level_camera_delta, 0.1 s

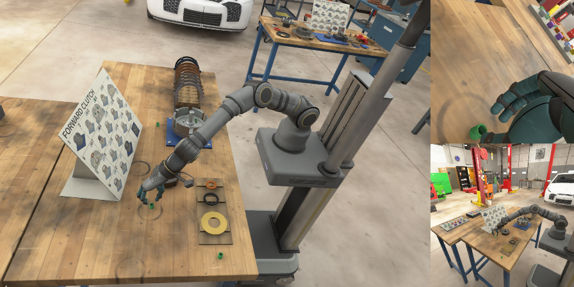R -81 757 587, 1 100 0, -93 0 -36, 22, tips 13 22 104, 20 56 105, 5 57 105. Base. Camera 1660, 11 63 77, 99 -17 0

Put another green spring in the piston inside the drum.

R501518500501500501499t500500500i500500500m500500500 B500500500
